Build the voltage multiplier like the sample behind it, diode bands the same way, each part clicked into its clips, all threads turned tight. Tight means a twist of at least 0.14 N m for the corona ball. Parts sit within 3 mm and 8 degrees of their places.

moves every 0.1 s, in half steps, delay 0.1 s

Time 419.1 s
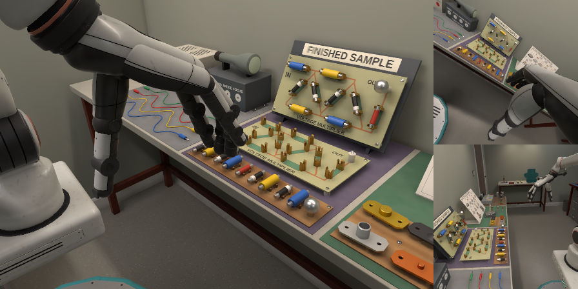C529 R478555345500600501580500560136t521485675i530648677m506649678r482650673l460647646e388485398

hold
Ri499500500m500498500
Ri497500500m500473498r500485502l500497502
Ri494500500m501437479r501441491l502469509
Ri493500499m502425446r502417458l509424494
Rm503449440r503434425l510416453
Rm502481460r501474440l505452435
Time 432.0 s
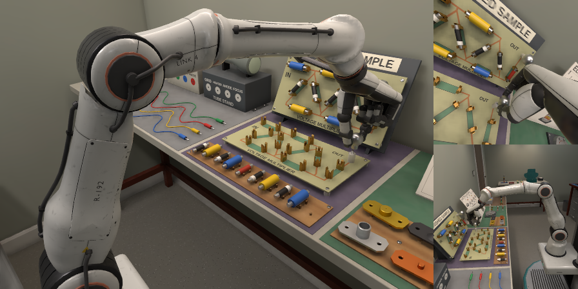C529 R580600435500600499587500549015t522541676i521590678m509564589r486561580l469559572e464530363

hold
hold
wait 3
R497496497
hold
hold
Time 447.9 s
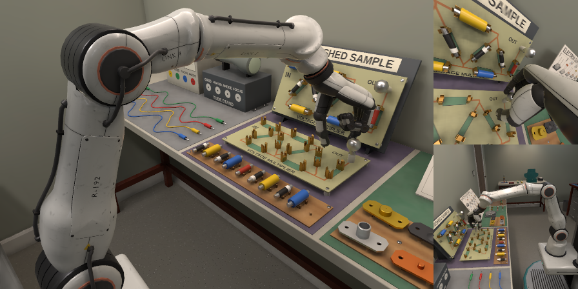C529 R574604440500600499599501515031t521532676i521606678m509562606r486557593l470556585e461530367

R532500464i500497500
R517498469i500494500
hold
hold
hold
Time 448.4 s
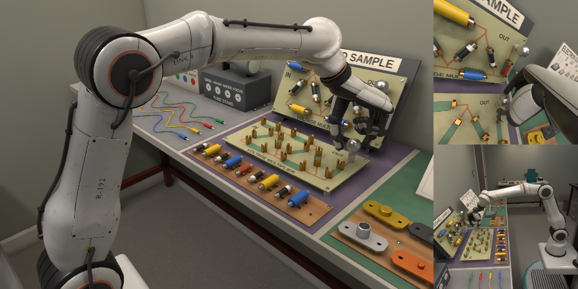C529 R579604435500600500599500515029t521532676i521602678m509562605r486557593l470556585e462530366

Rt501501500i500496499
Rt501504500i500493499
Ri500495500
Rt500503500i500496500
Rt500503500i500496500
Rt500503500i500495500
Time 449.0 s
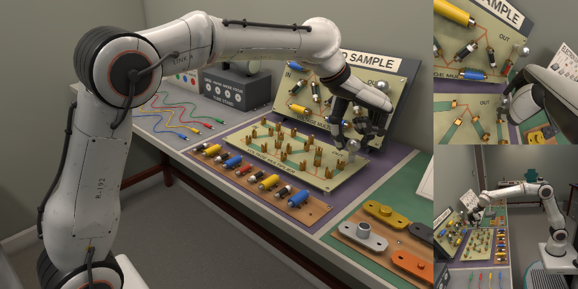C529 R579604435500600500599500515023t522535676i522596678m509562605r486557593l470556585e462530366

Rt500503500i500496500
Rt500504500i499500500
hold
Rt500504500i500501500
Rt499503500
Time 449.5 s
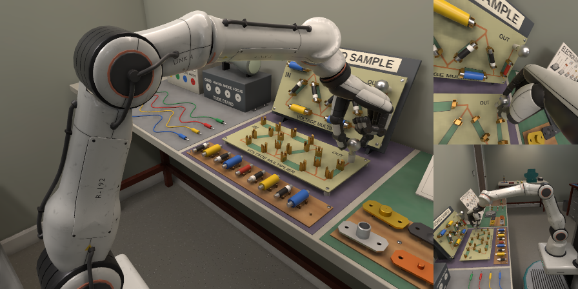C529 R579604435500600500599500515016t522541676i521594678m509562606r486557593l470556585e462530366

Rt499504500
Rt500506498i501491498m500500499l501500499
Rt502522493i503475492m500500496r500501497l501500497
Rt504537486i506462485m500499495r500500496l501500496
Rt504541483i507459483m500500495r500500496l501500496
Rm500500495r499500496l501501496
R499496498500508500500m500500496r499500496l501501496
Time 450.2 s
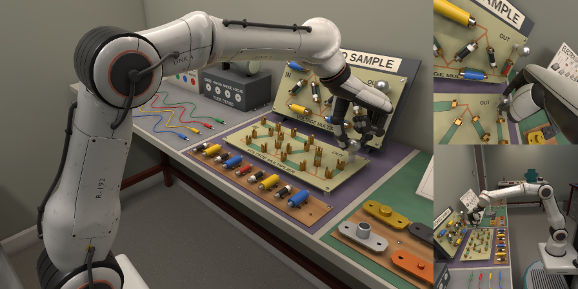C529 R579604435500600500599500515011t522544676i522591678m509562600r486557589l470556580e462530366

R499496498500514500500m500500496r500501496l500501497
R499496498500518500500m500500496r500501496l500500497
R499496498500518500500t506540483m500500496r500501496l500501497
R499496498500518500500m500500496r500501496l500501497
R499496498500520500500
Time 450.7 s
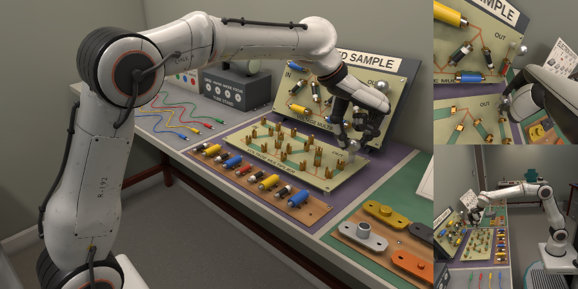C529 R579604435500600500600500502011t519545676i523591678m509562593r486558583l470557575e463531368

R499496498500520500500m500501497r499502498l500501498
R499496498498518501500
R499496498498518501500
R499496496500518500500t509541483m500501499r500502499
R499496496500514500500
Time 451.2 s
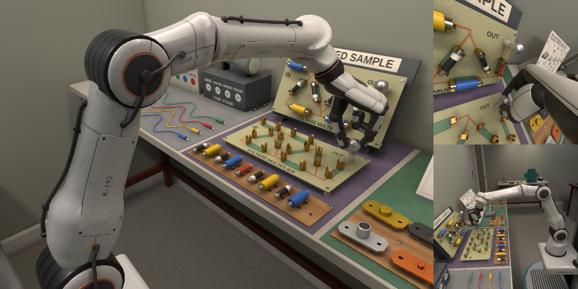C529 R579604435500600500599500483011t518545676i523591678m509563589r486560580l469559572e465532371

R499496496498510501500
R499496496498508501500
R499496496500506500500t511541483
R499496496500506500500
R499496496500508500500
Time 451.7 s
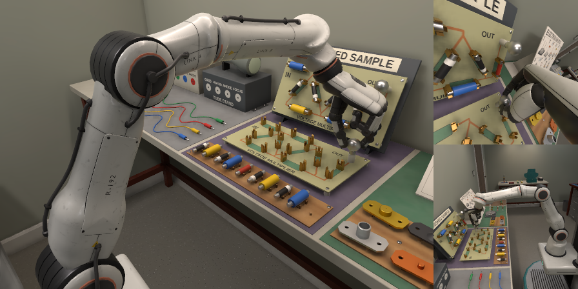C529 R579604435500600500597500476012t518545676i523591678m509564589r486561579l469559572e466533372

R499498498500500500500
R499498498500496500500
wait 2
Rt512541483
Rt509534488i504467488
Rt503513497i501487497
Rt500499500i501500500
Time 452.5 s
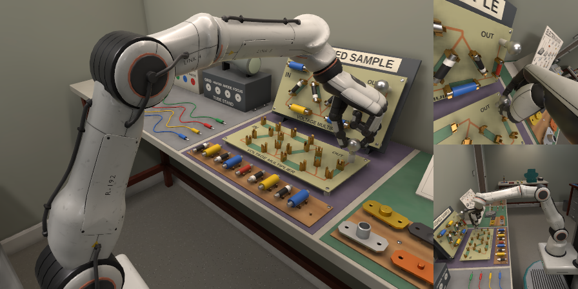C529 R579604435500600500597500476013t519543676i523592678m509564589r486561579l469559572e466533372

R499496498i501501500
Rt500499500i500502500
R497490499t501499500i500502500
R492482496t501495500i500505500m500499502r500499501l500499501
R462470481t502492500i499505500m500499508r500498506l501498505
R425464464t502494500m500499508r500498505l501498504
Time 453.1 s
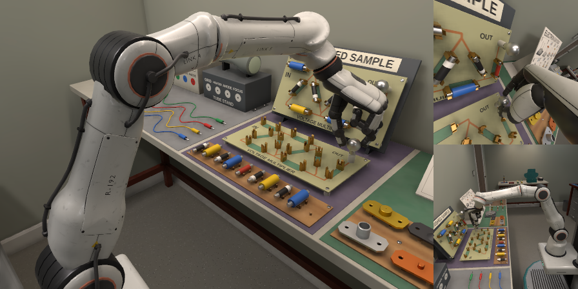C529 R578602435500600500597500476021t519538676i523597678m509563590r486560580l469558573e463531370

R405466456t501498500i498500499m500500509r500498509l501498508
R408476457i499499499m499500508r500500506
R440488472i499498500m500500503r499501505l500500504
R477496489m500500503r500500503l501500503
R497502497m500500503r500498503
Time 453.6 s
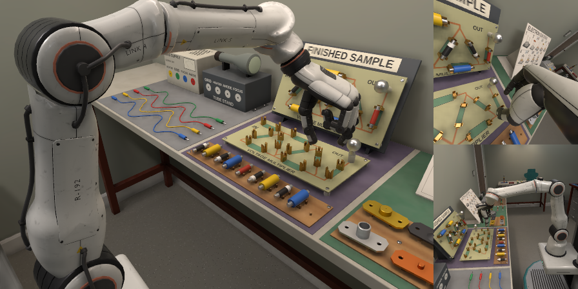C529 R558595425502600501597499475025t521535676i521599678m509562602r486559591l469556582e447525359

Ri500499500r500499502l501500502
Rm500500502r500499501l500500501
Rr500500501
Rt500499501i500501501
Rt500490503i501513503m499502510
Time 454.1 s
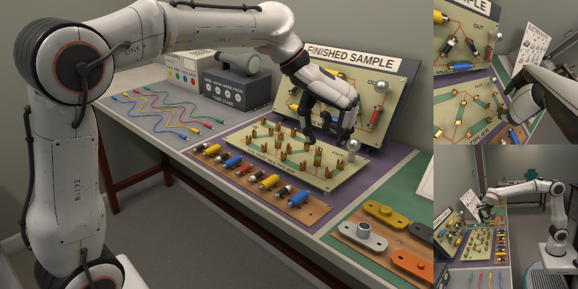C529 R558596425500600500597500476025t521534677i521599678m509562605r486557594l470555585e448525359

Rt500473503i502525503m497515545
Rt501460500i506536500m496552566
Rt501463496i509533496m499578553
Ri509521495m503566522
Ri506510497m504532502
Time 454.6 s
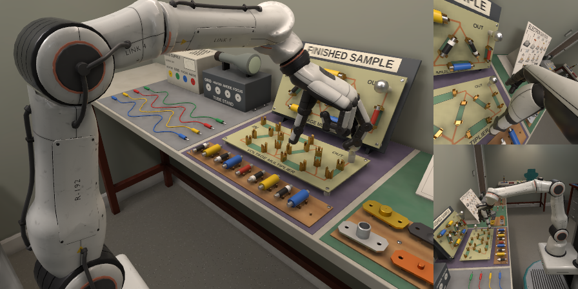C529 R558596425500600500597500476124t522489677i529641679m506628677r486557594l470555585e448525359

Rt500497499m502512500
hold
Rt500505501i501498499m500492500
R497498497500502500500t500511501i500492499m500488500
R493498498500504500500t500515501i500490500m500488500
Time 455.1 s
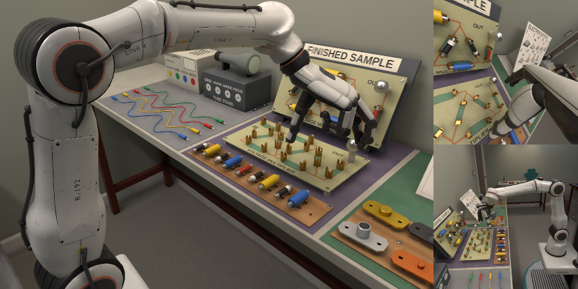C529 R558596425500600500597500475127t522491676i534639678m509640678r486557594l470555585e448525359

R491498497500504500500t500513500i500490500m500489500
R488498496500506500500t500512500i500488500m500488500
R484498495500508500500t500512500i500489500m500488500
R482500496500508500500t500513500i500489500m500488500
R484500495500508500500t500511500i500488500m500488500
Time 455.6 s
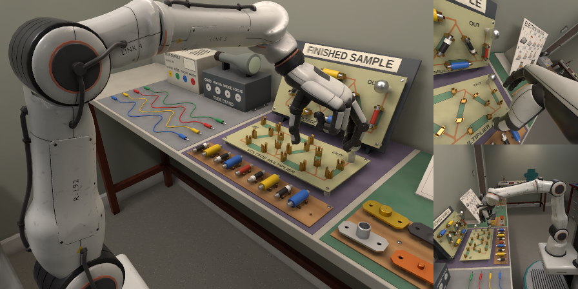C529 R554596424501600500595499469087t522512677i533621678m509621678r486557594l470555585e446525358

R484498495500510500500t500510500i500489500m500488500
R484498495498508501500t500510500i500488500m500488500
R483498493498508501500t500509500i500488500m500488500
R484500495500508500500t500509500i500488500m500488500
R484498495500508500500t500509500i500487500m500488500
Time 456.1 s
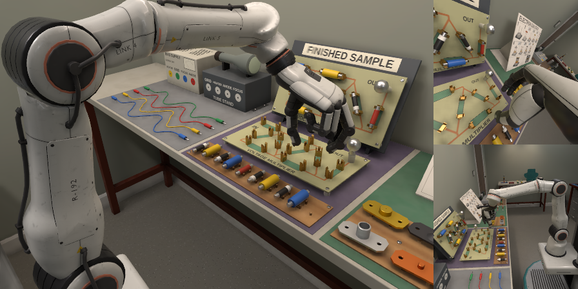C529 R550596423501600500592499461052t522528677i533601678m509600678r486557594l470555585e445525357

R484498495500508500500t500510500i500489500m500490500
R484498495500510500500t500510500i500494500m500495500
R484500495498510501500t500502499i500497499
R484500495498508501500t501514496i499491497m500492497r500500497l501500498
R484500495500508500500t500503500i500499500m500499500r500499500l501500500
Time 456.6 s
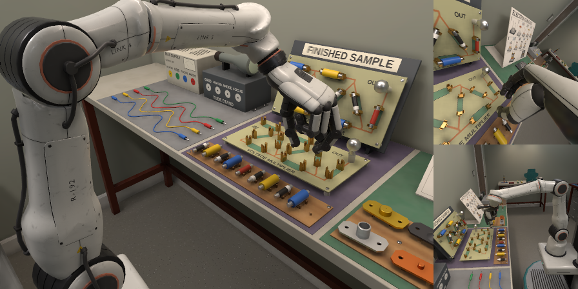C529 R546596422501600499589498454030t522539676i533590678m509591678r486557594l470555585e444524357

R483498493500508500500t499500501i501502501r500500501
R483498493500508500500t499499501i500501501m500501501r500500501
R484498495500508500500t500500501i500502500m500501500
R484498495500510500500m500501500
R484500495498508501500
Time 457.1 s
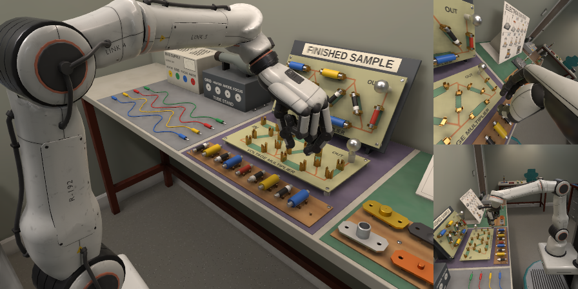C529 R542595421502600500585498447025t521543676i533589678m509589677r486557594l470555585e442524356

R484500495498508501500
R484500495500508500500
R484498495500508500500
R484498495500510500500
R484500495498510501500
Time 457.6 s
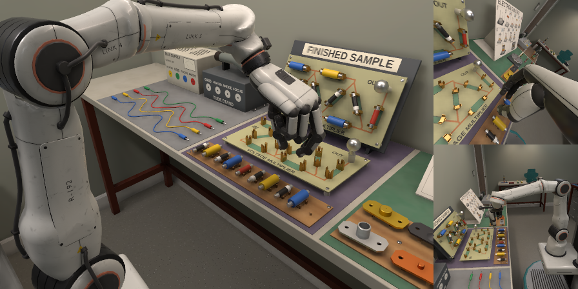C529 R537595420503600499580497440026t522543677i533590678m509590678r486557594l470555585e442524356

R485500494499508503500
R485500494501508502500
R484498495500508500500
R482500496500508500500
R484500495500508500500
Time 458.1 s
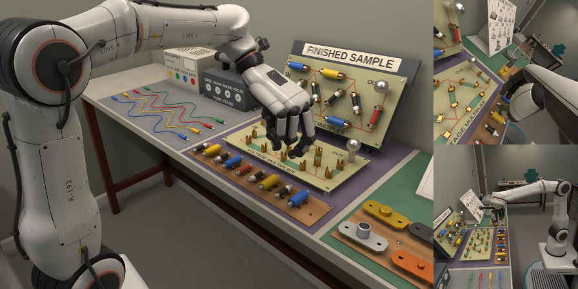C529 R533595419502600499575497434026t522543677i533590678m509590678r486557594l470555585e441524356

R485498494498510501500
R485502494498508501500
R484512495500508500500
R483522493500508500500
R484534495500508500500
